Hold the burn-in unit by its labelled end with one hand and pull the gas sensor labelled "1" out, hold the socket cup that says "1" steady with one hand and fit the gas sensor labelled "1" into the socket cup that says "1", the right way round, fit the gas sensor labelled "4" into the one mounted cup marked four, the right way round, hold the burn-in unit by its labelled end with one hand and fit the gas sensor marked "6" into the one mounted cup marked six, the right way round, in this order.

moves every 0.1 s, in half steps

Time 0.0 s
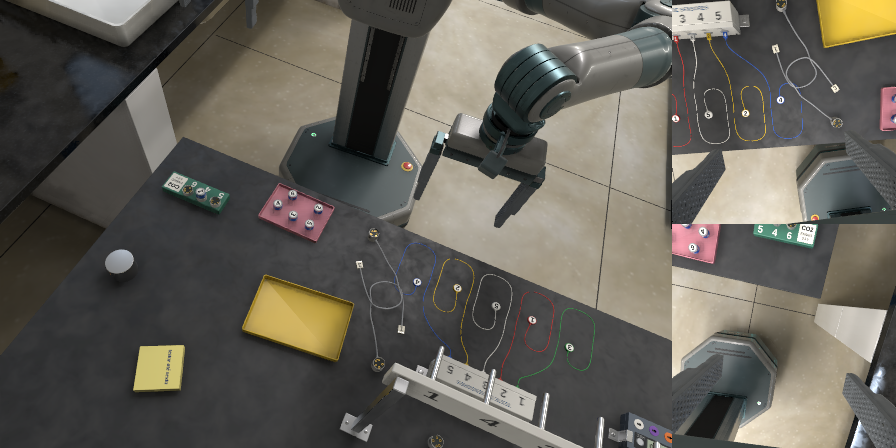C559 R459647455500600500406500533128e401595515 L568658356500600500406500533128e639601404

R501498502 L501498502
B503499501
B511497503
B521495505
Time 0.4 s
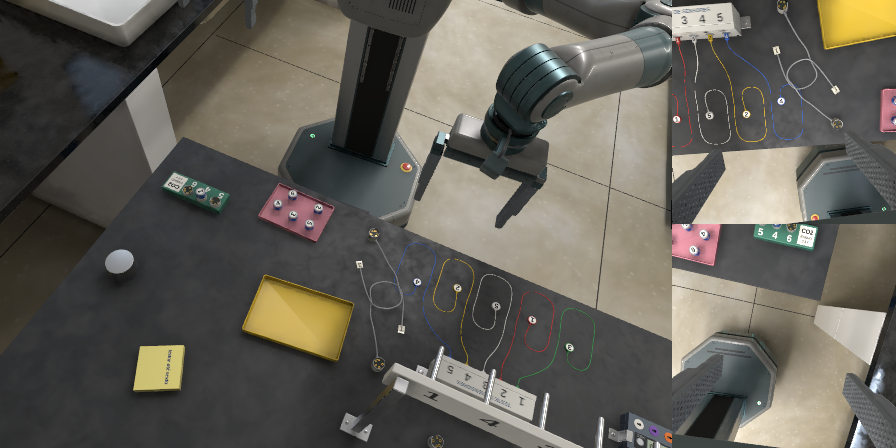C559 R458647453500600500405500533128e400595513 L568657355500600500405500533128e638602402

B532492508
B540490510
B547488512
B551487512
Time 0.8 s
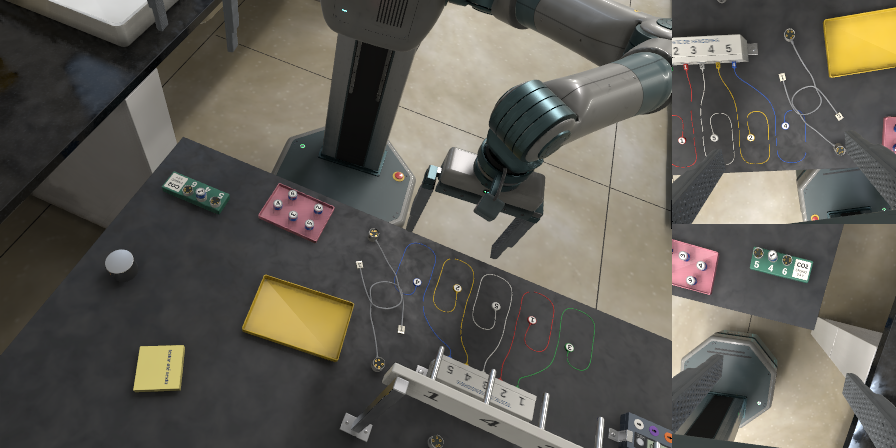C559 R451648434500600500405500530128e392596495 L563658339500600500405500530128e632602391

B553486513
B551487513
B547488512
B541490511
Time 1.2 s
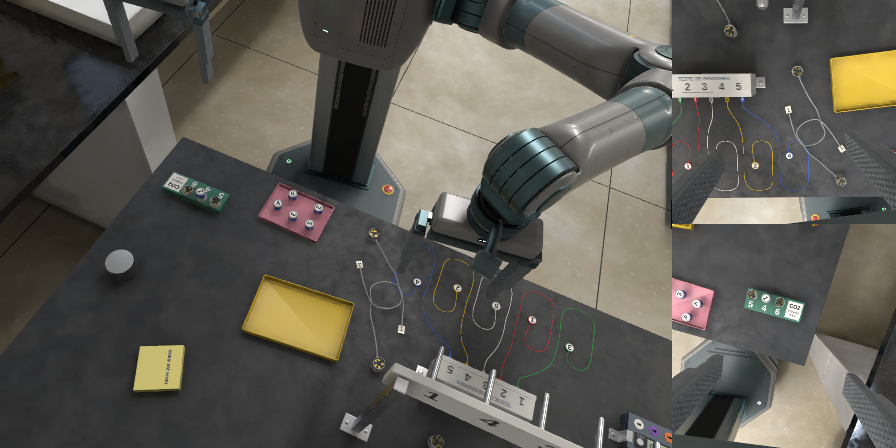C559 R442648412500600500404500526128e382595471 L559658321500600501404500526128e626601376

B534492509
B524494506
B513496503
hold
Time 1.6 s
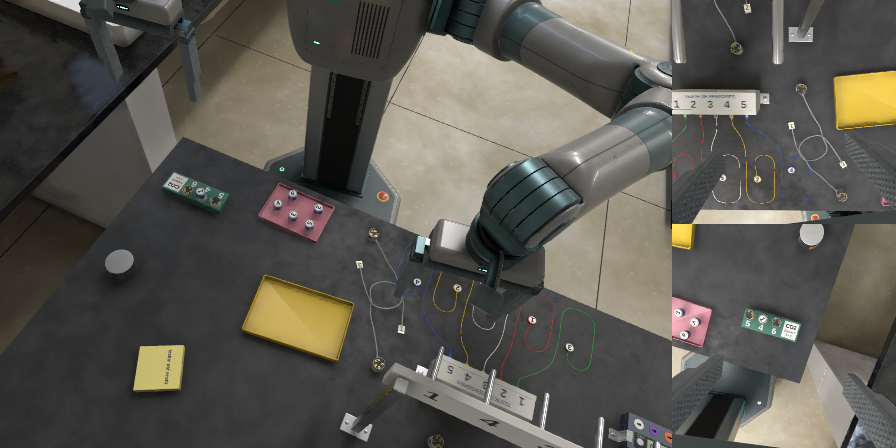C559 R439648403500600501403500525128e377595459 L557658314500600501403500525128e623601368

hold
hold
hold
hold
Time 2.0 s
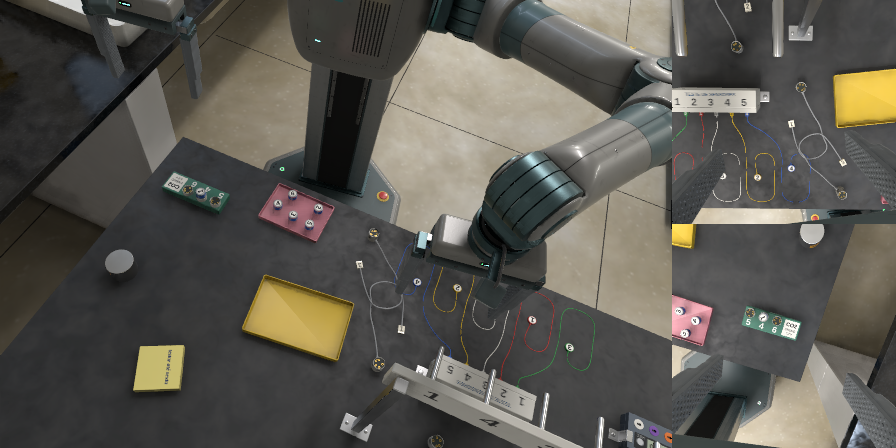C559 R440647404500600500403500525128e377595458 L558658315500600500403500525128e623601368

hold
hold
hold
hold
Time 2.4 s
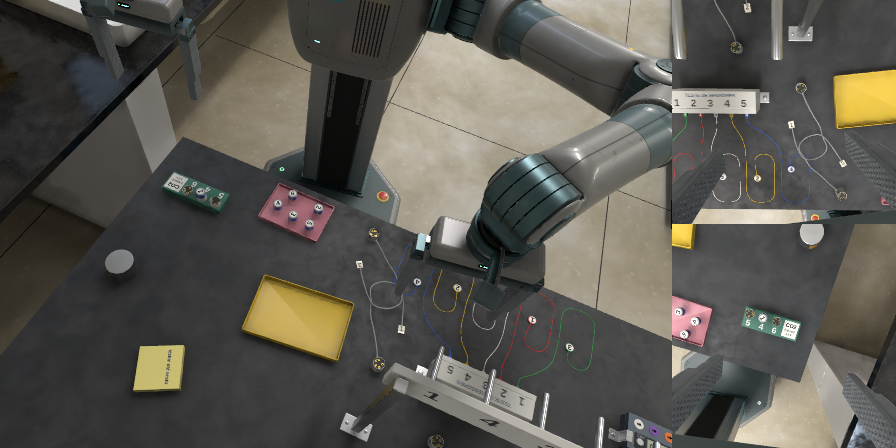C559 R440647403500600500403500525128e377595458 L557658314500600500403500525128e623601368

hold
hold
hold
hold
R502500504500502500500
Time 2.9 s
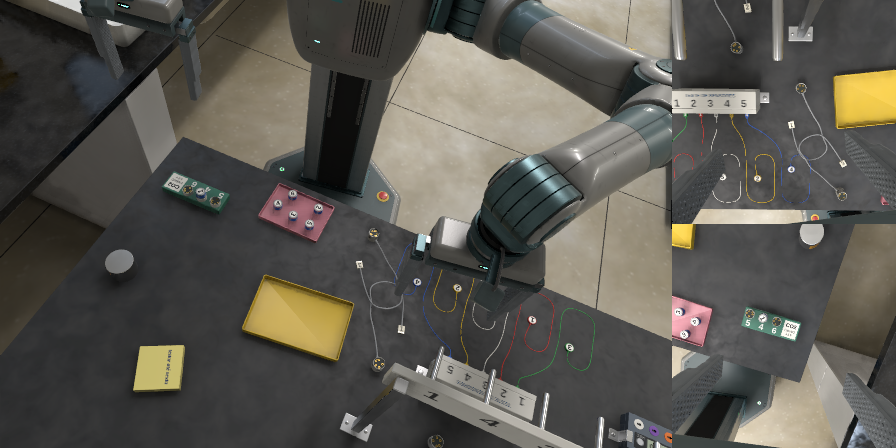C559 R440647403500600500403500525128e377595458 L557658314500600500403500525128e623601368

R503502501499506498500
R503504501499512498500
R502506499501516497500
R502508499500520496500
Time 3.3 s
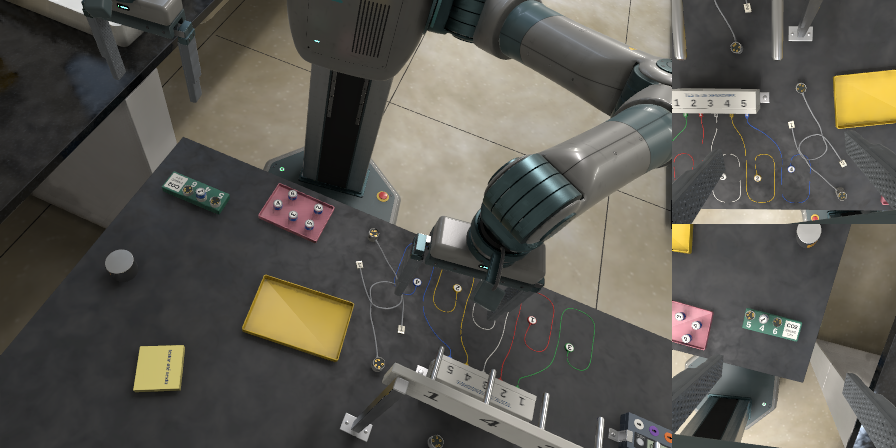C559 R440648403501600500405501530128e377596458 L557658314500600500403500525128e623601368

R504512498500524496500
R504514498499528494500e494520496
R505516497501530493500e493522495
R505518497501534493500e493524495
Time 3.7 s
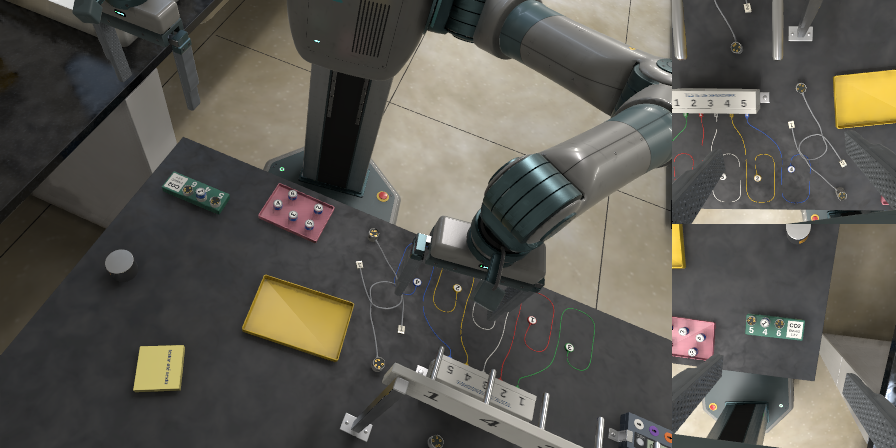C559 R440650402504600500409503542128e376598459 L557658314500600500403500525128e623601368

R505520497503538492500e494522496
R505522497503544492500e493524499
R507524496505548491500e491526500
R506524495504552489500e491528500
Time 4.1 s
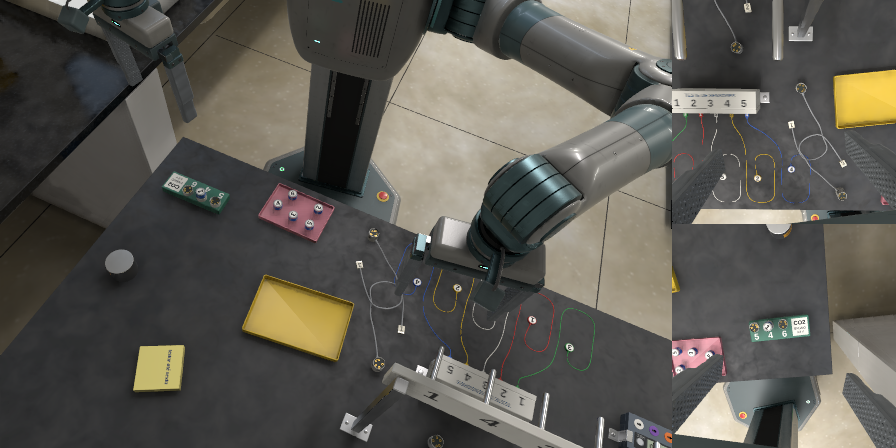C559 R441654401509600500424507564128e374602459 L557658314500600500403500525128e623602368

R506526495505554488500e491528500
R506528495505558488500e488532504
R506530495507560488500
R506532495510564488500
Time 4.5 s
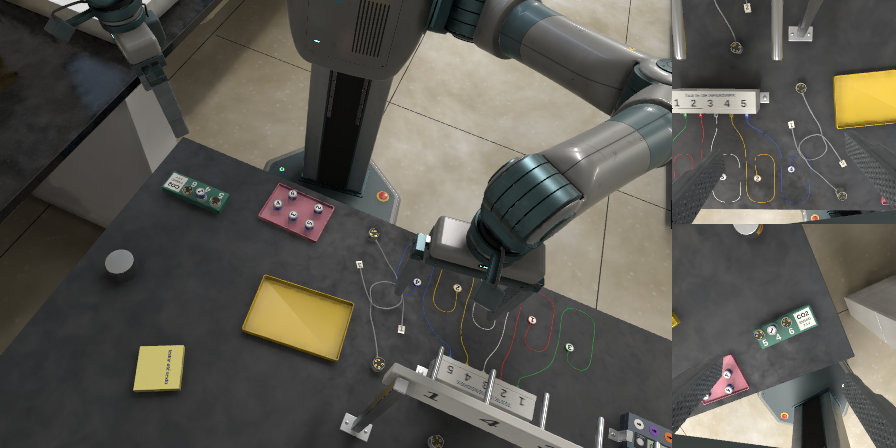C559 R442659400515599500450508586128e372607460 L557658314500600500403500525128e623601368

R506532495512566488500e489532505
R507532496512568488500e489536505
R507532496513570487500e488538508
R507534496515574486500e489536510
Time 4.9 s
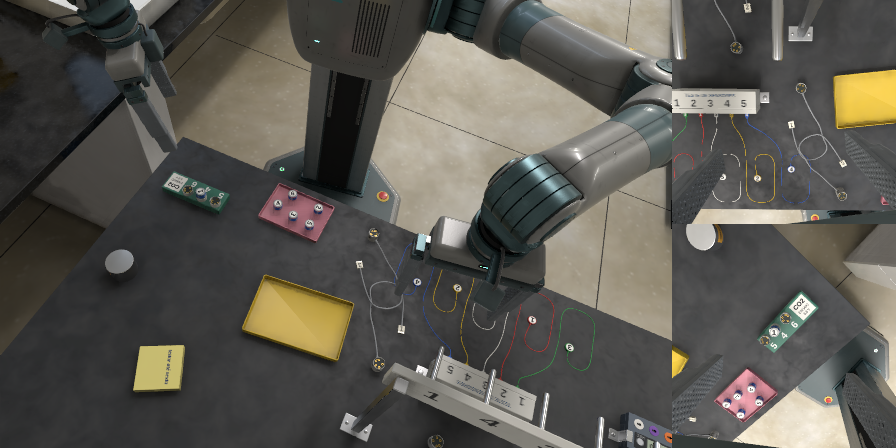C559 R443665399522597499487504599128e371612461 L557658314500600500403500525128e623601368

R506536495517576485500e488536512
R506536495517578485500e489534514
R505536497520578486500e489536514
R504536498522580485500e491538513
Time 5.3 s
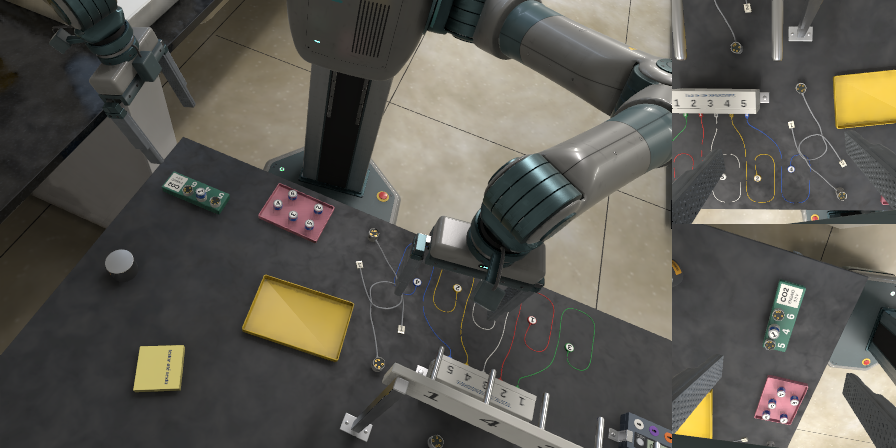C559 R444671398530595497531493595128e369618464 L557658314500600500403500525128e623601368

R504536498523580484500
R504536498525580483500
R504536498528582484500e491532518
R504536498528582484500e493532517
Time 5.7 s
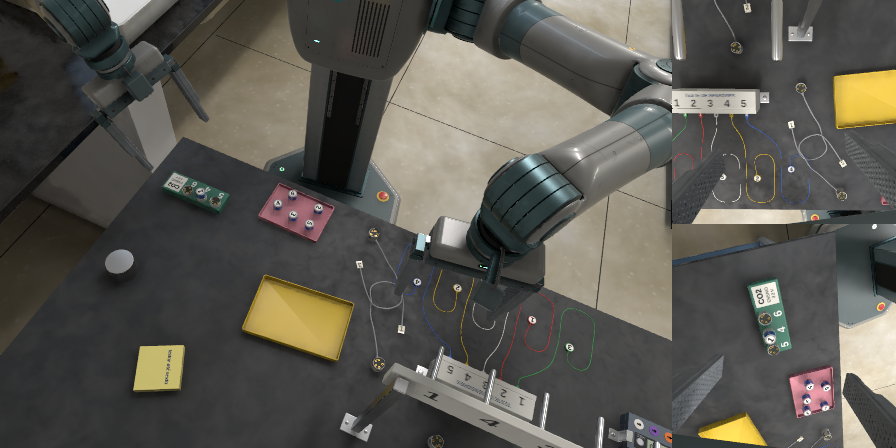C559 R444678398537593496569476568128e367623467 L557658314500600500403500525128e623601368

R502536499530582483500e495534516
R501536502530580485500e494530519
R501534502532580484500e494530519
R501534502532580484500e495530518
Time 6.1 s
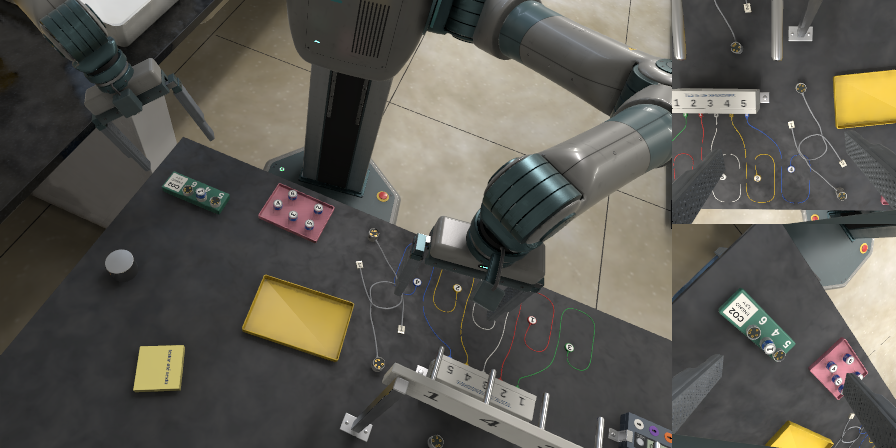C559 R444684397543590493588460524128e366628471 L557658314500600500403500525128e623602368

R499534503532578484500e494526523
R499532503534576483500e495526521
R497530504534576483500e493526526
R497530504534574483500
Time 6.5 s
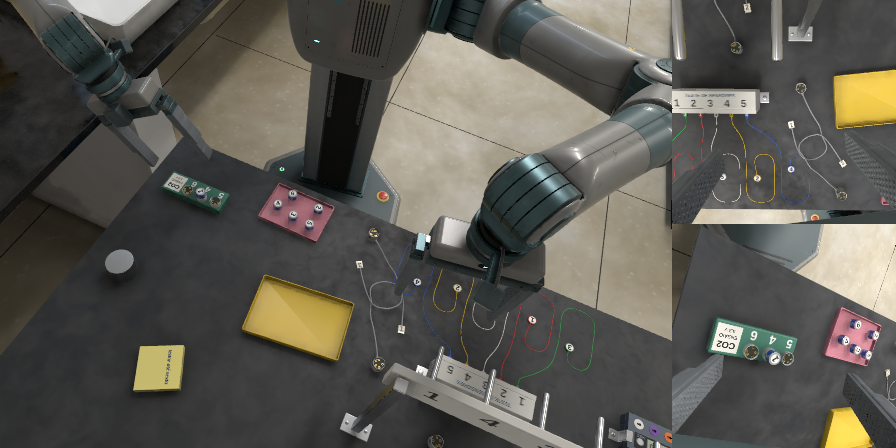C559 R444690397548587490584451475128e365633475 L557658314500600500403500525128e623601368

R496530504534572483500
R496530504532570484500
R496528506532568484500
R496528506532566484500e498520523
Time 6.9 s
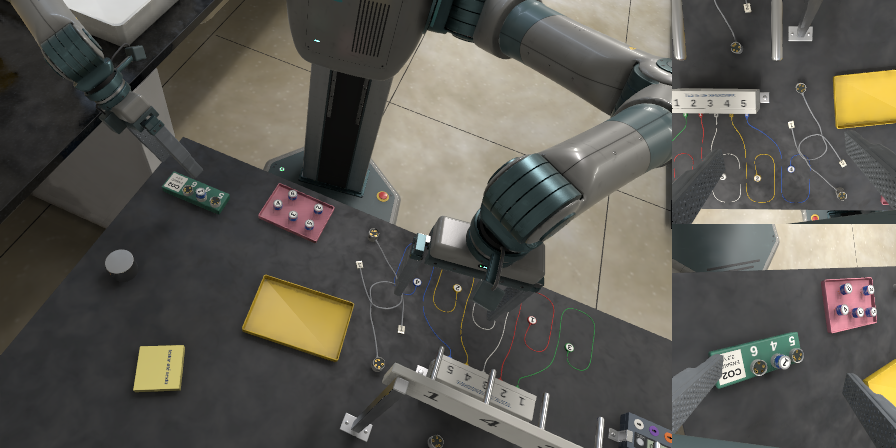C559 R443695398551585487563452439128e364636480 L557658314500600500403500525128e623601368

R495524507532562484500e497518521
R495524507532560484500e500520518
R494522505530556485500
R495522507529554486500
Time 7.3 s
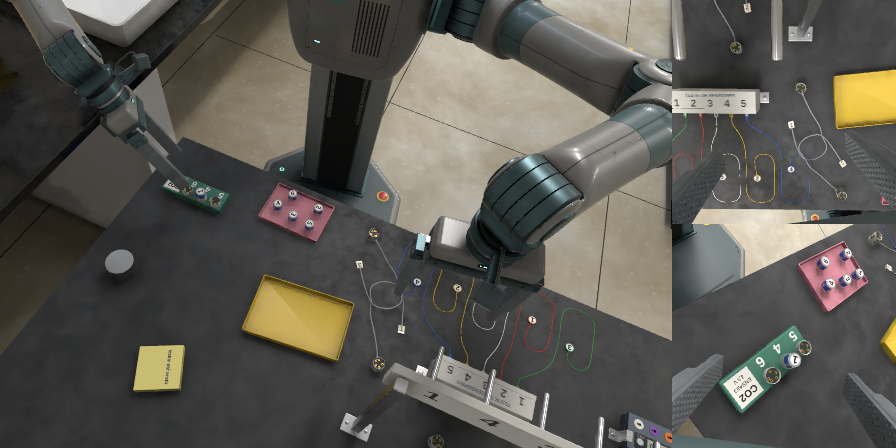C559 R442699399553583484532462413128e364639484 L557658314500600500403500525128e623601368

R495522507527552487500
R496518506525548488500
R496516506525544488500
R496514506523540489500
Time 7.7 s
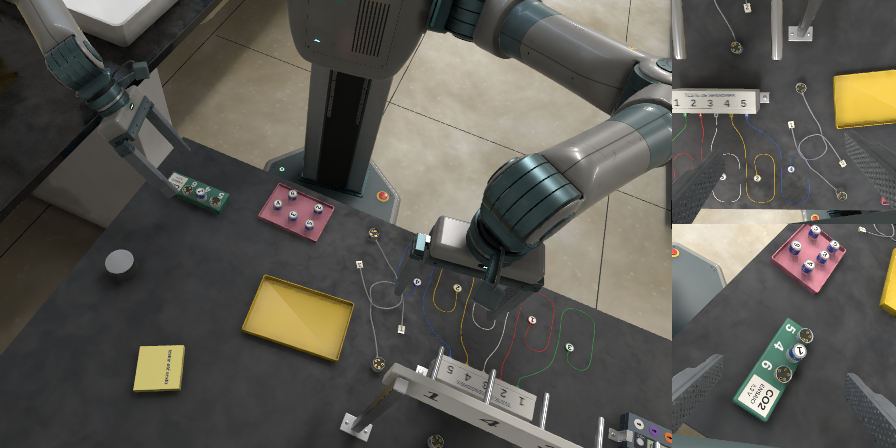C559 R441703399555581480498478403128e363640487 L557658315500600500403500525128e623601368

R496514506522538489500
R496512506518534491500e501512511
R496512506516530492500
R496510506514526493500
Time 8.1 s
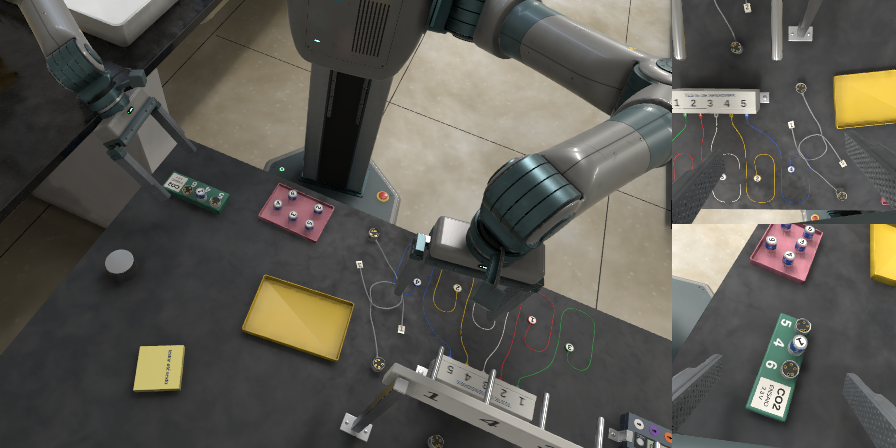C559 R440705400555581478479489403128e363641490 L557658314500600500403500525128e623601368

R497508504513524494500
R497506504511520495500
R499504503509516496500
R500502504507512496500
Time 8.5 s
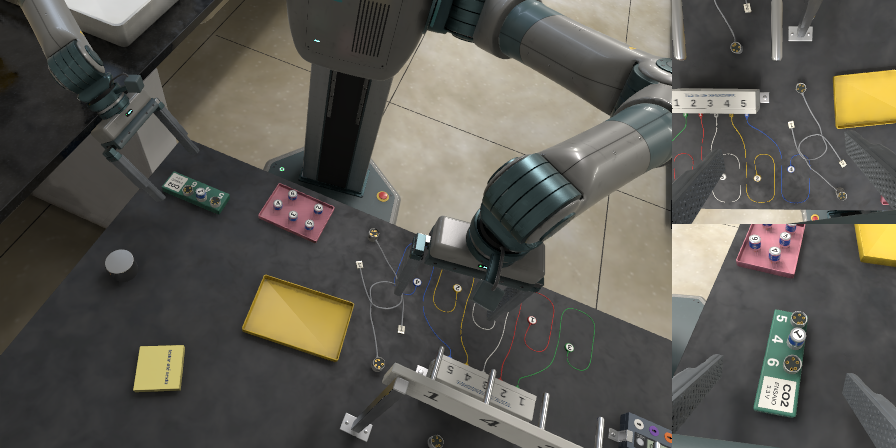C559 R439707401555580477465497406128e363641491 L557658314500600500403500525128e623601368

hold
hold
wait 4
R504496503
hold
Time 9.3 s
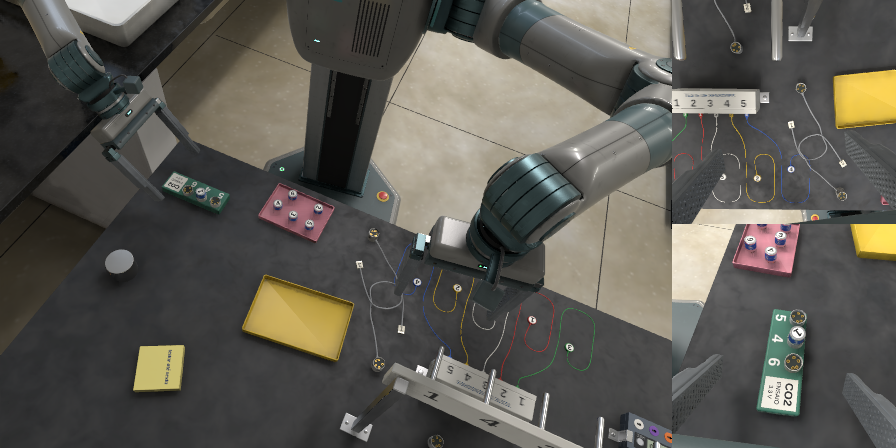C559 R439708401555580477462500408128e363641492 L557658314500600500403500525128e623601368

hold
hold
R503502501500500500460 L494502510498500501460
R503508501500500500460 L482506518498502501460
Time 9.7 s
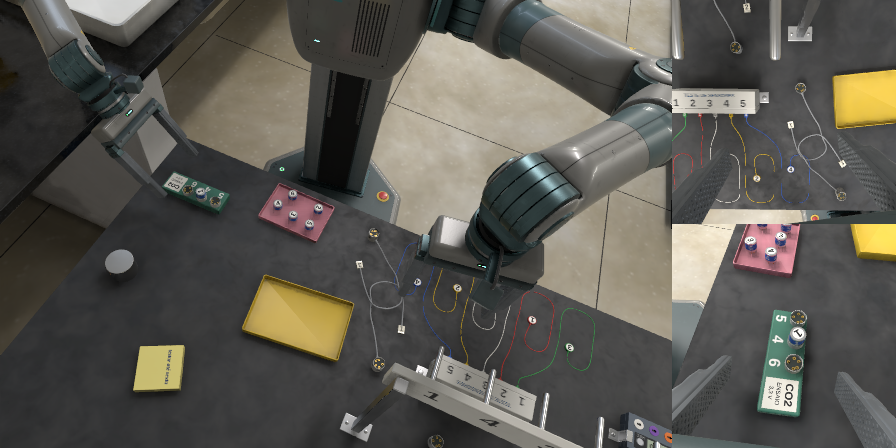C559 R439708401555580477462500408095e363641492 L557658315500600500403500525098e623601368

R501512502500500500462 L462514532496502502460
R501514502 L442520546494504501460
R501510502 L422528563492504502460
R501508502 L407532575490506503482
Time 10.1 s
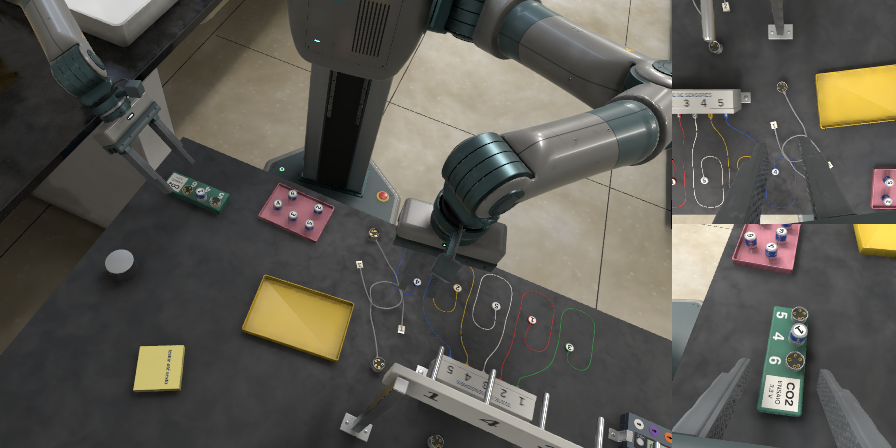C559 R439710401555580477462500408072e363642492 L547662323500600496404501527030e622602367

L399536581491506504500e463502487
L398538582491506504500e451496486
L396540583491506504500
L396538583489508505500
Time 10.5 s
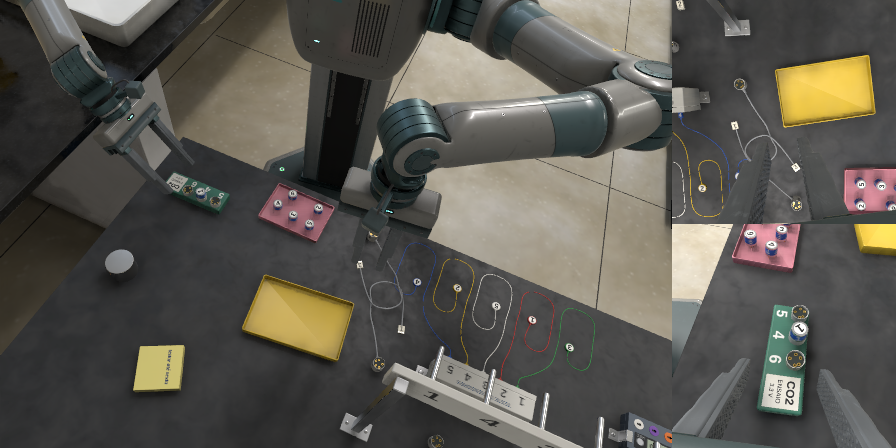C559 R439710401555580477462500408072e363642492 L529668336498599490405501530030e614601365

L396538583489508505500
L396538583489506505500
L396538583491506504500e412500485
L396538583491506504500e403500488
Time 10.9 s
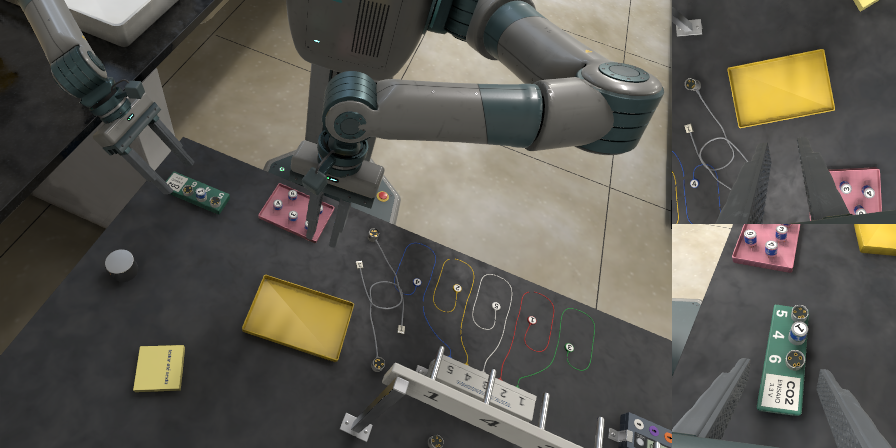C559 R439710401555580477462500408072e363642491 L511675349495599484406501534030e601601362

L398538582491508504500e400500491
L398538582490508507500e393504495
L396538583490506507500
L396538583490506507500
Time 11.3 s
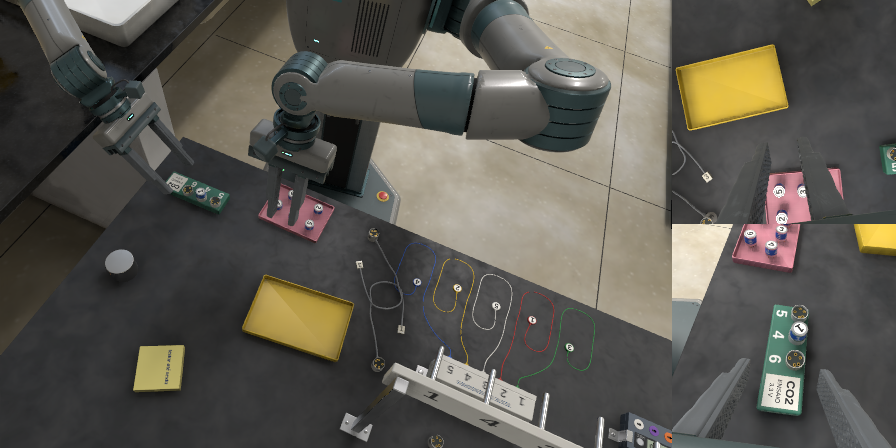C559 R439710401555580477462500408072e363642491 L493682363492597478407500537030e583601361

R503498501 L396538583491506504500
L398538582489508505500
L398538582489508505500
L398538582490506507500e374518529
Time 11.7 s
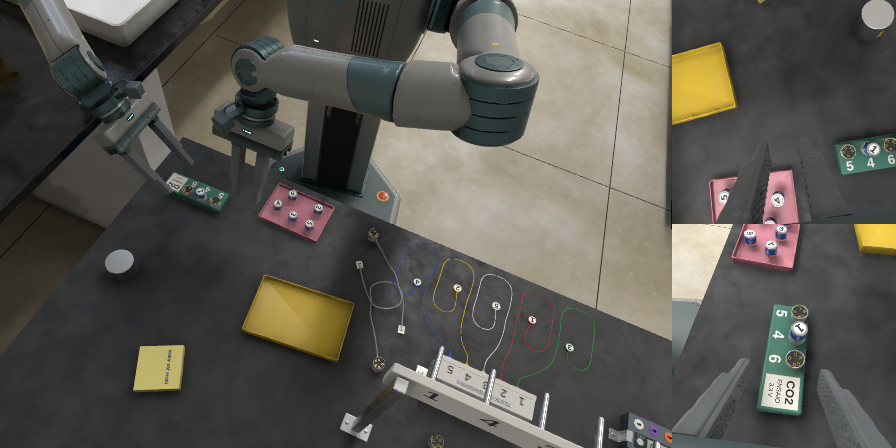C559 R439711401555580477462500408072e363642491 L475688376489596473409501541030e562603363

L396538583490506507500e373518536
L399538581490506507500e375518544
L407540575491506504500e385526543
L419542567494506505500
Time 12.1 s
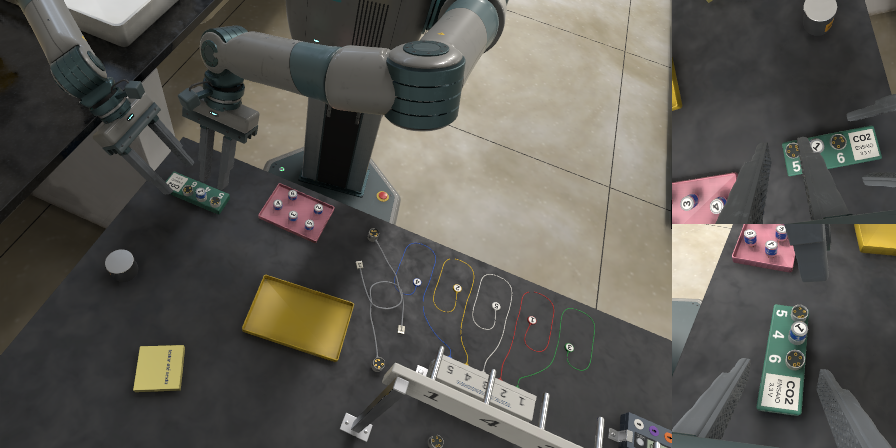C559 R439711401555580477462500408072e363642491 L459695389486594468410501543030e541606370

L440544550496504504500
L461542535496504504500
L479534517
L493524508
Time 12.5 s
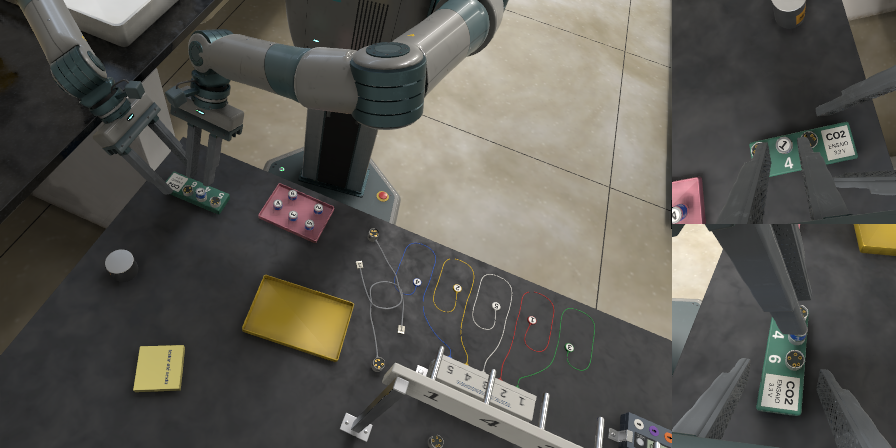C559 R439710401555580477462500408072e363642491 L451702395483593466411500545030e531611375

hold
hold
L503500501
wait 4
L504496503
hold
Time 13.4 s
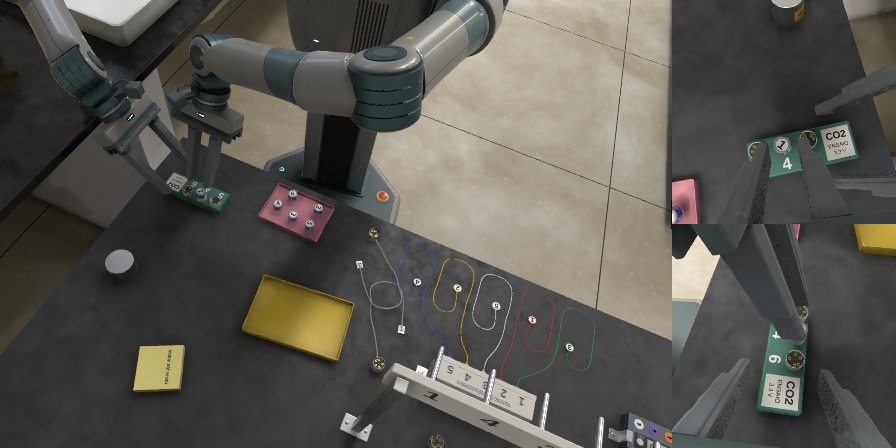C559 R439710401555580477462500408072e363642491 L451704395483593466411500545030e530612375

hold
hold
R504502500
R508506498
R512516496
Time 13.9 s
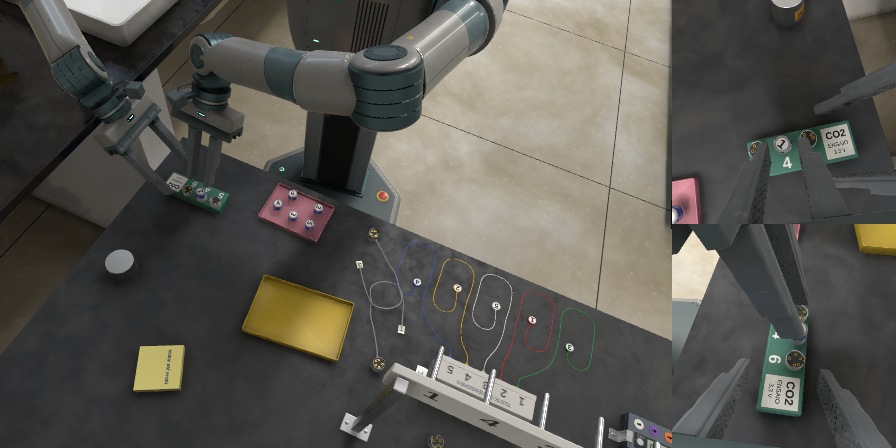C559 R439711401555580477462500408072e364642491 L451703395483593466411500545030e530612375

R513524496 L503500501
R513528496 L504504500
R513530496 L504512498
R510524497 L504520498
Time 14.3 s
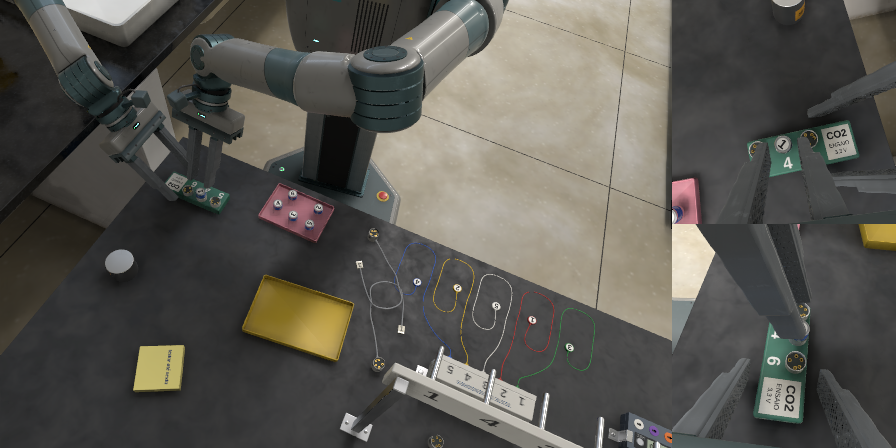C559 R441716400555580477462500408072e364644488 L452704395483593466411500545030e530612374

R506516499500500500460 L504528498
R504510500500502500460 L504530500
R503506501500502500460 L504530500
R504508503500500500490 L503526501
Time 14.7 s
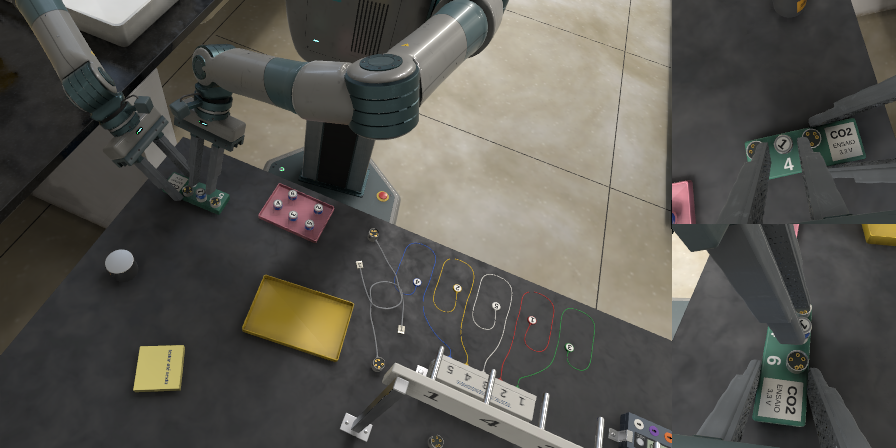C559 R442718400556580477461500408049e364645487 L452709394483593466411500545030e530616374

R504510503500500500490 L503520501
R504514503500500500490
L501506502500498500500
R504516503
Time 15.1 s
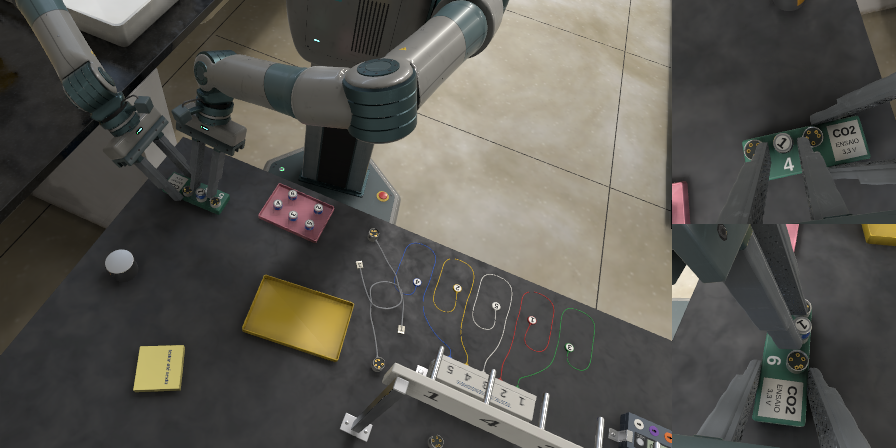C559 R442718400556580477461500408049e364645487 L452712394483593466411500545030e529618374

L500500500
L502498499
L502498499500500500470
hold
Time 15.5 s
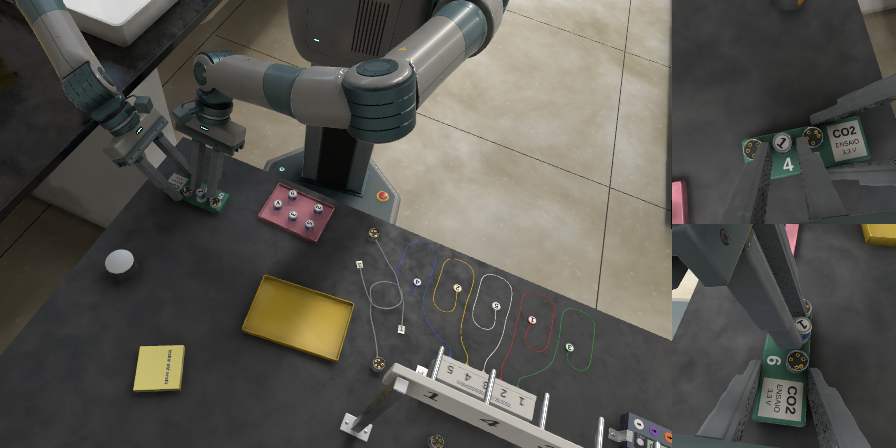C559 R442718400556580476461500408049e364645487 L452712394483593466410500544019e529618374

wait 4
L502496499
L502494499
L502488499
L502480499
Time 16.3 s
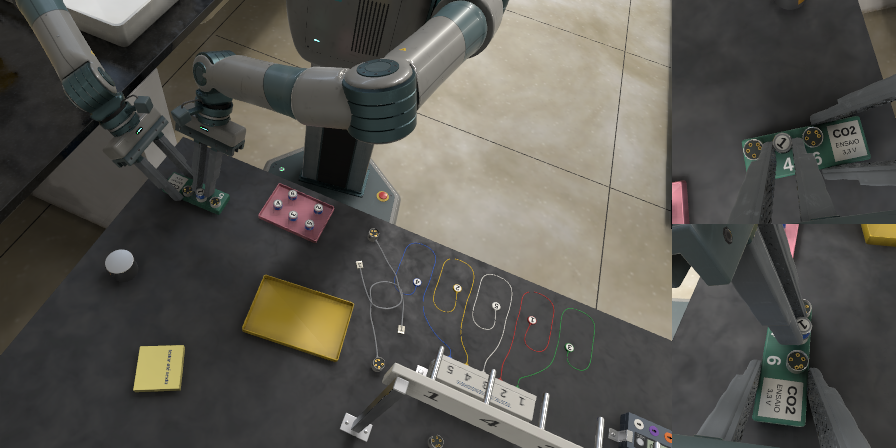C559 R442718400556579476461500408049e364645487 L452712394483593467411500545018e529618374

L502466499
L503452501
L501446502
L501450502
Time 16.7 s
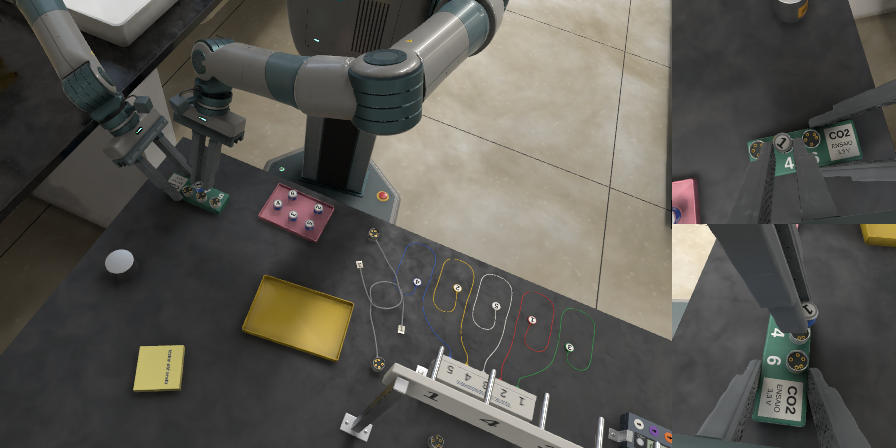C559 R442718399556579476461500408049e364645488 L452705394483593466410500545020e530614374

L501458502
L502468499
hold
L503490501
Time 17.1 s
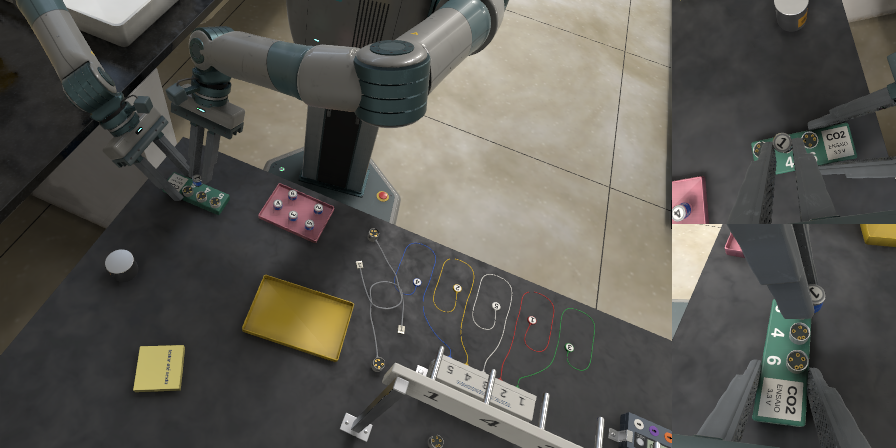C559 R442718399556579476461500408049e364645488 L452700394483593466410500544018e531610374

L501496502
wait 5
L500500500
hold
hold
hold
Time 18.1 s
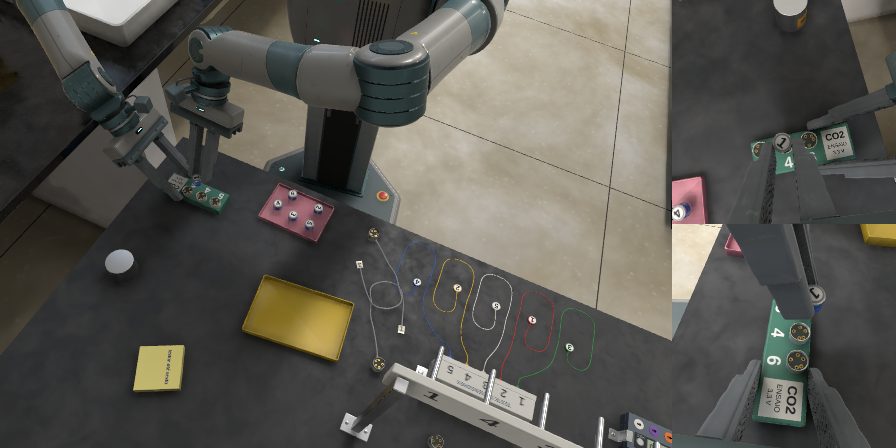C559 R442718399556579476461500408049e364645488 L452700394483593466410500545018e531610374

R502508504
R502500504501500502517
R502498504
L503498501
hold
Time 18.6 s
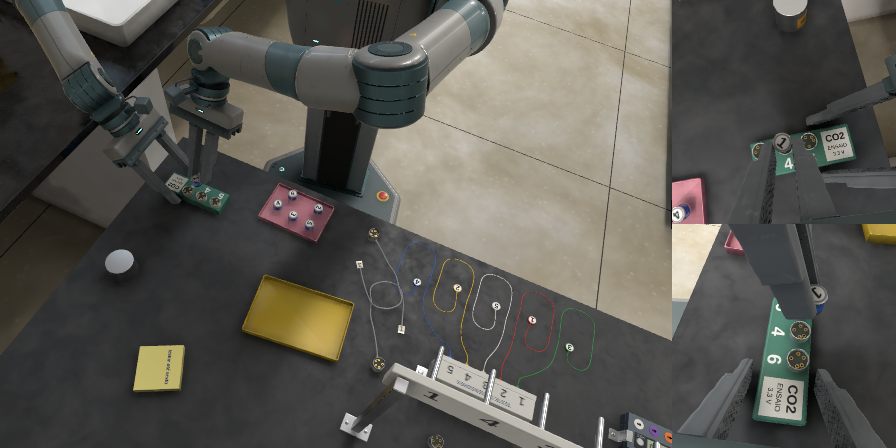C559 R442718400556580477461500408066e364645488 L452700394483593466410500545018e531610374

R503494501
R501490502 L510496502500496500500
R498482501 L519492502500488500500
R496464502 L539490503502470499500
